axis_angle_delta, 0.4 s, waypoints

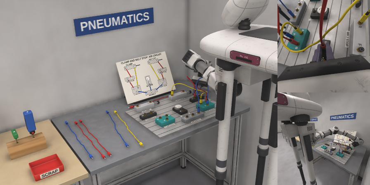R 701 -202 66, -25 69 -68, 94 35 1, 14. Base. Camera -708 1072 892, 79 -47 -39, -53 -85 -6

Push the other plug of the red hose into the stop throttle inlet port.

position: 0.0 0.0 -1.4; rotation: -0.98 -0.11 -0.19 0.3; gripper: 0.1
base: 0.0 0.0 0.0
